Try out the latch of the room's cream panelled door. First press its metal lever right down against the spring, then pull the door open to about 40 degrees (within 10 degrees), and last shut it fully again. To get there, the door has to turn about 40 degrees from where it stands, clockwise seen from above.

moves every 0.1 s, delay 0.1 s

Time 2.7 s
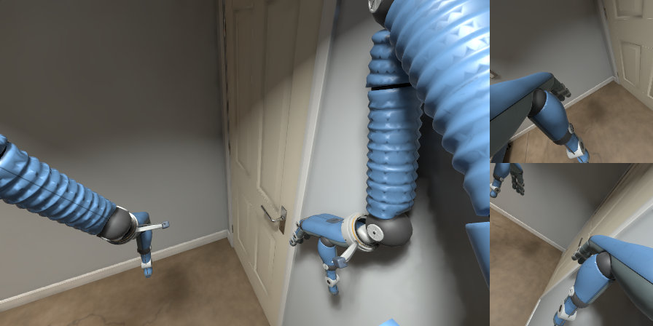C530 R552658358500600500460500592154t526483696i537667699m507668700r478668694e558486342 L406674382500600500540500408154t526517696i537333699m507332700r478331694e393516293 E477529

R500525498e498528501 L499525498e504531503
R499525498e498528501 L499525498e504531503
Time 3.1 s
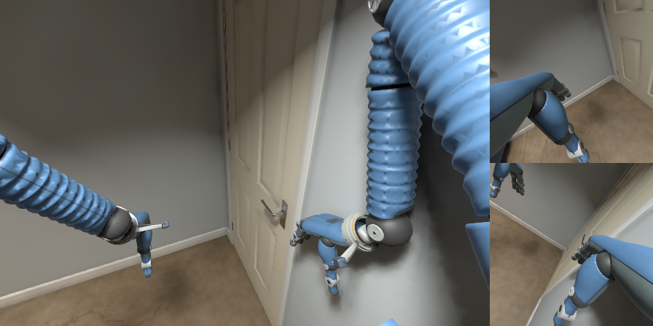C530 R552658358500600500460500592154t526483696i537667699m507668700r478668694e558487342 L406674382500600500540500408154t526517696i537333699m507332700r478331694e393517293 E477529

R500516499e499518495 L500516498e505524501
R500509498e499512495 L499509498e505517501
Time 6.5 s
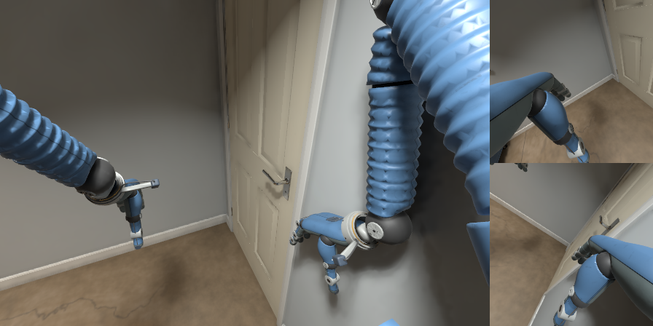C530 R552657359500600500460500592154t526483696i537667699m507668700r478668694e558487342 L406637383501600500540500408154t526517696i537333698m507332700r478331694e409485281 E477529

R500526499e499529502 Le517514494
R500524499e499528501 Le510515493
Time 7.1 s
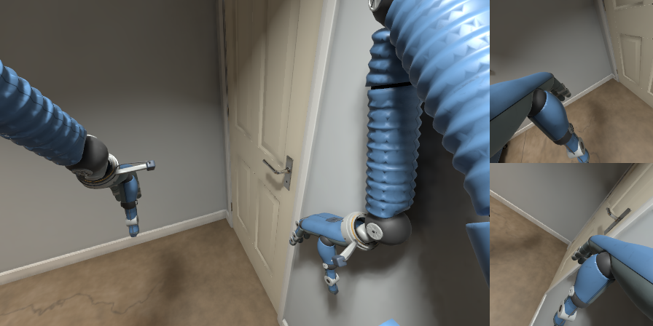C530 R551657359500600500460500592154t526483696i537667699m507668700r478668694e558486342 L406625383500600500540500408154t526517696i537333698m507332700r478331694e414477276 E477529

R499525499e499529502 Le478522490
R499524499e499528501 Le477522490
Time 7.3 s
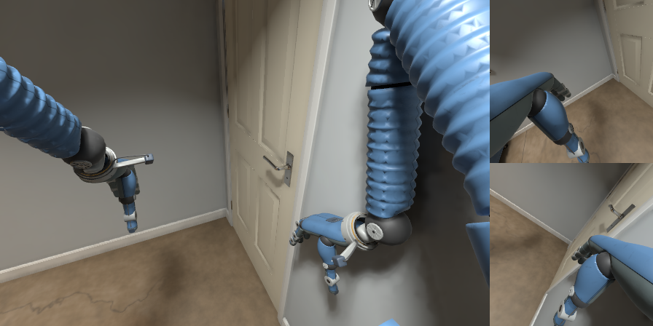C530 R552657359500600500460500592154t526483696i537667699m507668700r478668694e558487342 L406619383500600500540500408154t526517696i537333698m507332700r478331694e411475272 E477529

R500524499e499528501 Le476523490
R500524499e499527500 Le476524490
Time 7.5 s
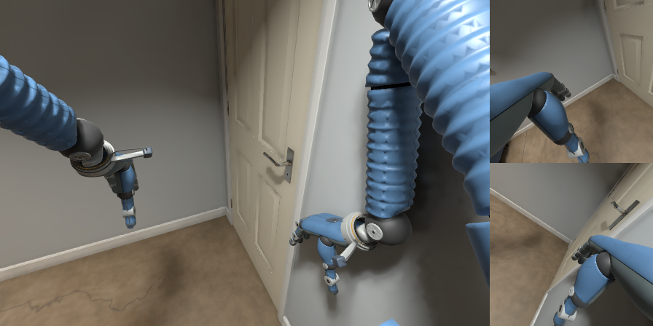C530 R551658359500600500460500592154t526483696i537667699m507668700r478668694e558486342 L406616383500600500540500408154t526517696i537333698m507332700r478331694e410473271 E477529

R500525499e499529501 Le477525490
R500525499e499529501 Le478526491
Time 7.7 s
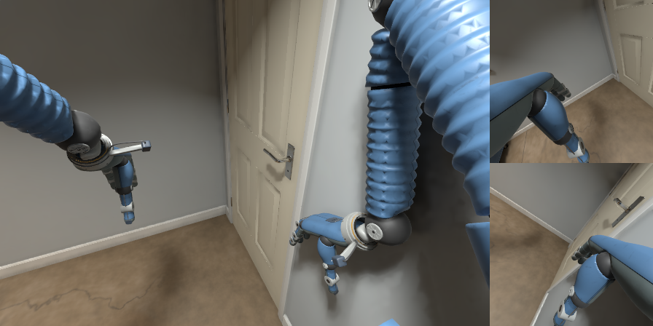C530 R552658359500600500460500592154t526483696i537667699m507668700r478668694e558486342 L406612383500600500540500408154t526517696i537333698m507332700r478331694e407471269 E477529

R500525499e499529501 Le480526491
R500525499e499529501 Le481526492
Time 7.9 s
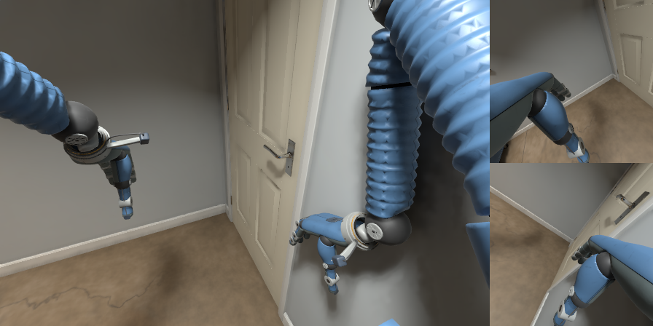C530 R552657359500600500460500592154t526483696i537667699m507668700r478668694e558486342 L406607383500600500540500408154t526517696i537333698m507332700r478331694e405470266 E477529

R499525499e499528501 Le482526492
R499525498e499528501 Le483527493
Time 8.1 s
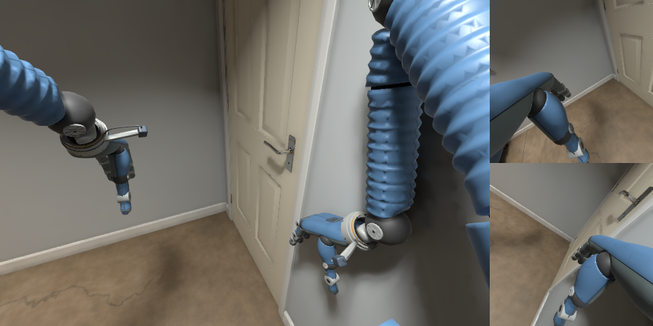C530 R552657359500600500460500592154t526483696i537667699m507668700r478668694e558486342 L406603383500600500540500408154t526517696i537333698m507332700r478331694e403469264 E477529

R499524498e498527500 Le484527493
R500524499e498527500 Le485528494
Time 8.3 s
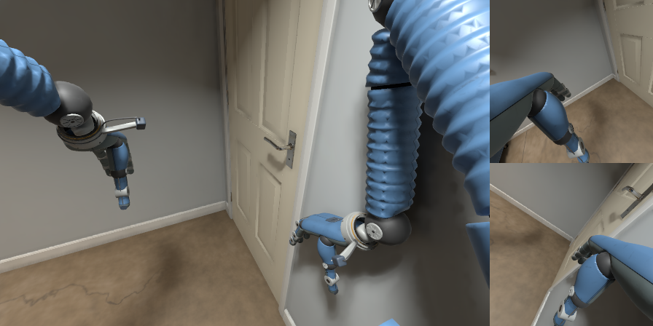C530 R551658359500600500460500592154t526483696i537667699m507668700r478668694e558486342 L406598383500600500540500408154t526517696i537333698m507332700r478331694e400468262 E477529

R500522499e499526499 Le486527494
R500522499e499525499 Le488527494
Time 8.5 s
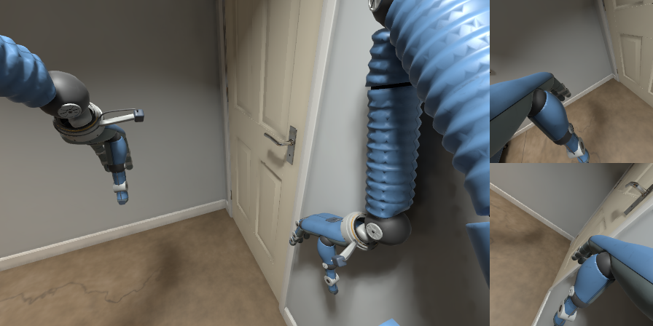C530 R551657359500600500460500592154t526483696i537667699m507668700r478668694e558486342 L406594383500600500540500408154t526517696i537333698m507332700r478331694e399467260 E477529

R500520499e499523497 L500499498e489527495
R500520499e499523497 Le490527496
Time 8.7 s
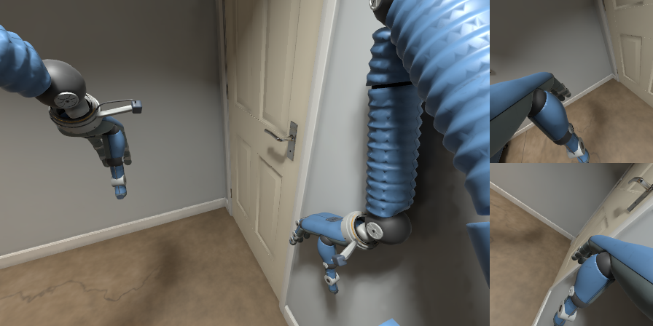C530 R552657359500600500460500592154t526483696i537667699m507668700r478668694e558486342 L406588383500600500540500408154t526517696i537333698m507332700r478331694e396466257 E477529

R499518499e499521498 Le491525497
R499517499e499520500 Le492523498
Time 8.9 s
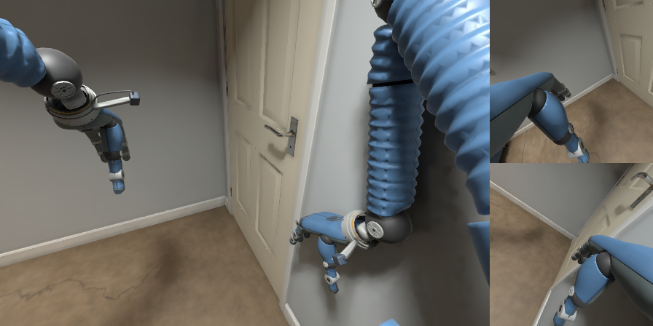C530 R552656359500600500460500592154t526483696i537667699m507668700r478668694e558484341 L406585383500600500540500408154t526517696i537333698m507332700r478331694e396465256 E477529

R499516499e498519501 L499499499e493520500
R500515498e498518502 Le494519501
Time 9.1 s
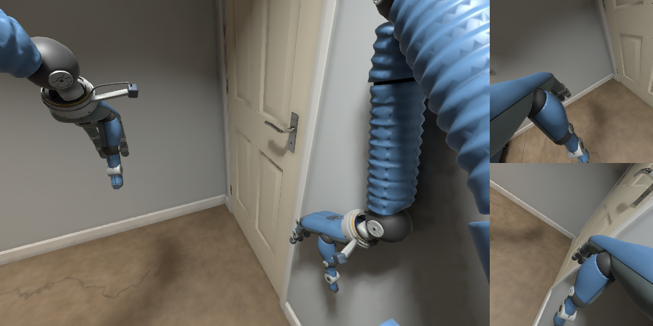C530 R551656359500600500460500592154t526483696i537667699m507668700r478668694e558484341 L406581383500600500540500408154t526517696i537333698m507332700r478331694e394465254 E477529

R500514498e499517502 Le495518501
R500512498e499516501 Le496517502
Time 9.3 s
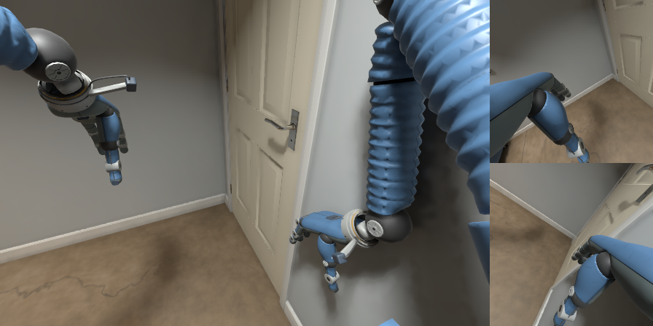C530 R551656359500600500460500592154t526483696i537667699m507668700r478668694e558485341 L406578383500600500540500408154t526517696i537333698m507332700r478331694e394464254 E477529

R500510499e499514501 Le496515502
R500509499e499512501 Le496514503
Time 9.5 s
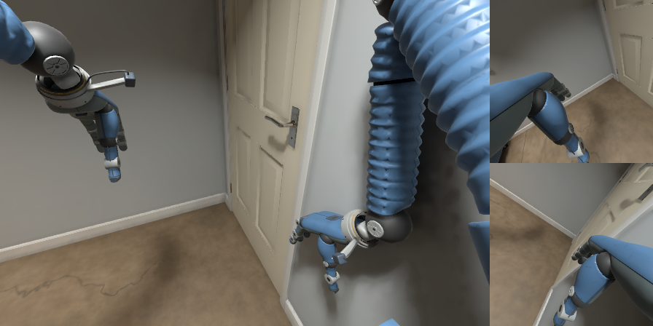C530 R552656359500600500460500592154t526483696i537667699m507668700r478668694e558484341 L406576383500600500540500408154t526517696i537333698m507332700r478331694e393464253 E477529

R500507499e499510501
R500506499e499509502
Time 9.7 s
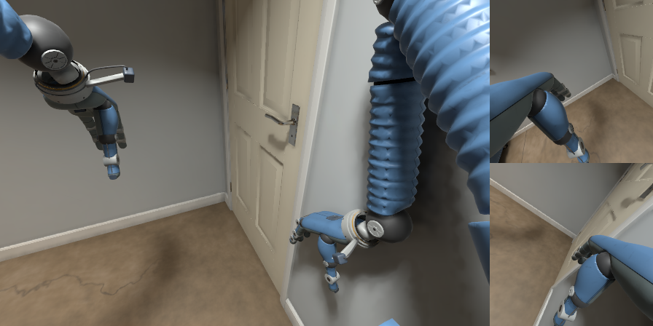C530 R552656359500600500460500592154t526483696i537667699m507668700r478668694e558484341 L406575383500600500540500408154t526517696i537333698m507332700r478331694e393463253 E477529

R499504499e498507501
R499502499
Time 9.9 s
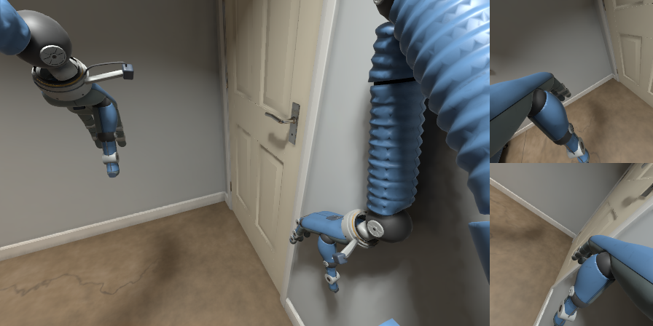C530 R552656359500600500460500592154t526483696i537667699m507668700r478668694e558484341 L406573383500600500540500408154t526517696i537333698m507332700r478331694e393463252 E477529

R499501499
hold
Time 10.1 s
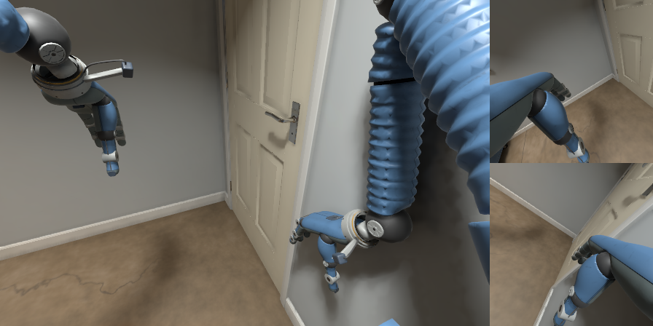C530 R551656359500600500460500592154t526483696i537667699m507668700r478668694e558484341 L406572383500600500540500408154t526517696i537333698m507332700r478331694e393463252 E477529

hold
L509499502505500498500t500495501i500505501m500506500r500506500
L520498506509501497500t500489502i500512501m500512500r500512500
